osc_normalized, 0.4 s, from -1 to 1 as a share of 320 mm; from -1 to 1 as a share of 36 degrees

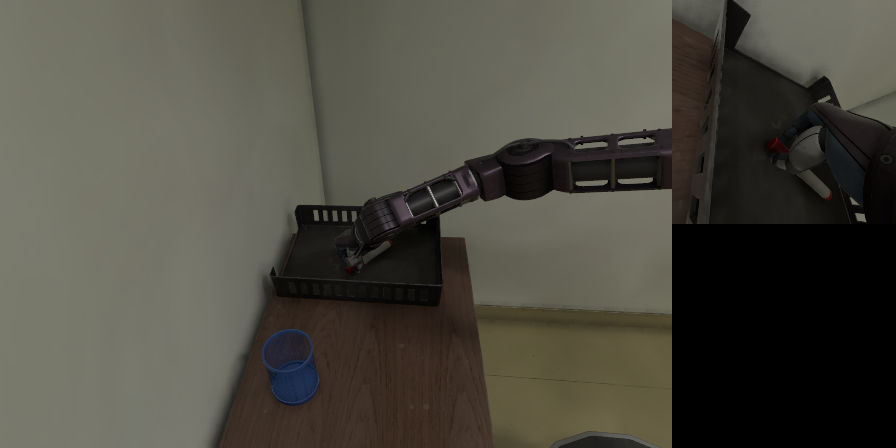R 670 -265 819, -7 -8 -99, 77 -64 0, 6, tips 13 26 105, 13 52 106, 5 37 55, -8 35 50, -18 34 45. Camera 554 419 1464, 16 -78 -60, -99 -14 -8

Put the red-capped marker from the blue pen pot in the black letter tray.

[-0.001, 0.002, 0.045, 0.000, 0.000, 0.000, 0.71, 0.000, -0.042, 0.007, -0.003, 0.039, 0.008, 0.000, 0.000, 0.000, 0.000, 0.000, 0.000, 0.000, 0.000, 0.000]
